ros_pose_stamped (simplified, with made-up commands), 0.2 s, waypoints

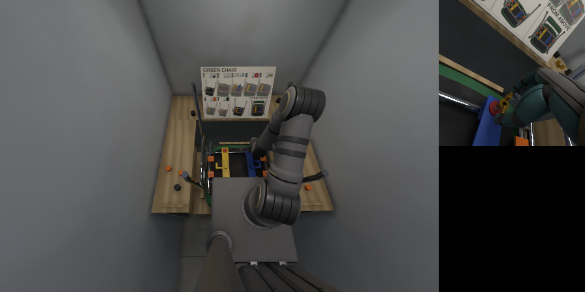R 410 -28 135, 2 7 -100, 96 -28 0, 28, tips 12 11 104, 13 65 105, 6 38 53. Base. Head 0 62. Camera 4 159 913, 47 0 -88, 0 -100 0
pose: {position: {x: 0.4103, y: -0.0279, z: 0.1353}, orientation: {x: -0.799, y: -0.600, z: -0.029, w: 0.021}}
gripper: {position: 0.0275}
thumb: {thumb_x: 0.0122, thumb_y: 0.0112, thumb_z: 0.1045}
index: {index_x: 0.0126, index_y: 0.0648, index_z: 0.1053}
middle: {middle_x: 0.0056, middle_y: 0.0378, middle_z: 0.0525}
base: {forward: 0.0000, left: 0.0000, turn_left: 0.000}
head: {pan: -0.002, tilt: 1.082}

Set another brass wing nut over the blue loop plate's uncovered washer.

pose: {position: {x: 0.4102, y: -0.0278, z: 0.1317}, orientation: {x: -0.799, y: -0.600, z: -0.029, w: 0.021}}
gripper: {position: 0.0120}
thumb: {thumb_x: 0.0132, thumb_y: 0.0233, thumb_z: 0.1032}
index: {index_x: 0.0144, index_y: 0.0536, index_z: 0.1042}
middle: {middle_x: 0.0056, middle_y: 0.0378, middle_z: 0.0524}
base: {forward: -0.0001, left: 0.0000, turn_left: 0.000}
